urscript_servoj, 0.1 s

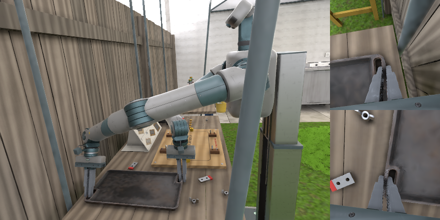R joints 63 -9 -99 98 -118 90 21, 360 191 795, 0 0 -100, 100 -2 0, 8. L joints 79 19 -110 47 76 -78 -56, 770 335 798, 1 40 -91, 100 -2 0, 8. Torso joints 752. Base. Camera 253 1014 1372, 19 -94 -27, -98 -18 -8
servoj([1.0949, -0.1648, -1.7276, 1.7068, -2.0533, 1.5705, 0.3609]) # right
rq_move(238) # right
servoj([1.3702, 0.3241, -1.9136, 0.8132, 1.3331, -1.3554, -0.9773]) # left
rq_move(238) # left
set_torso([0.752])
set_base([0.000, 0.000, 0.0000])

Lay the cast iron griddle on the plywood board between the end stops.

servoj([1.1203, -0.1690, -1.7011, 1.7388, -2.0257, 1.6022, 0.3825]) # right
rq_move(255) # right
servoj([1.4065, 0.3561, -1.9097, 0.8920, 1.3288, -1.3841, -0.9415]) # left
rq_move(255) # left
set_base([0.000, 0.000, 0.0001])
